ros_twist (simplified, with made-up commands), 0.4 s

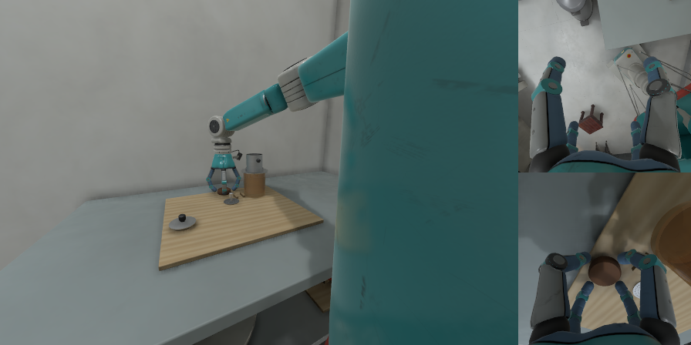R 530 -537 29, 0 1 -100, -66 75 1, 53, tips 0 -34 122, 33 0 122, 0 32 122, -33 0 122. L 410 86 306, 0 0 -100, 0 -100 0, 126, tips 0 73 123, 73 0 123, 0 -73 123, -73 0 123. Head -60 14. Camera 124 -81 231, 49 -84 -23, -87 -50 0

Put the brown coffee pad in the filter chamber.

right_twist: {linear: {x: 0.001, y: 0.001, z: -0.005}, angular: {x: 0.00, y: 0.00, z: 0.00}}
right_gripper: {position: 0.048}
right_thumb: {thumb_x: 0.000, thumb_y: 0.023, thumb_z: 0.002}
right_index: {index_x: -0.021, index_y: 0.000, index_z: 0.002}
right_middle: {middle_x: 0.000, middle_y: -0.023, middle_z: 0.001}
right_ring: {ring_x: 0.021, ring_y: 0.000, ring_z: 0.002}
left_twist: {linear: {x: 0.000, y: 0.000, z: 0.000}, angular: {x: 0.00, y: 0.00, z: 0.00}}
left_gripper: {position: 0.126}
left_thumb: {thumb_x: 0.000, thumb_y: 0.000, thumb_z: 0.000}
left_index: {index_x: 0.000, index_y: 0.000, index_z: 0.000}
left_middle: {middle_x: 0.000, middle_y: 0.000, middle_z: 0.000}
left_ring: {ring_x: 0.000, ring_y: 0.000, ring_z: 0.000}
head: {pan: 0.00, tilt: 0.00}
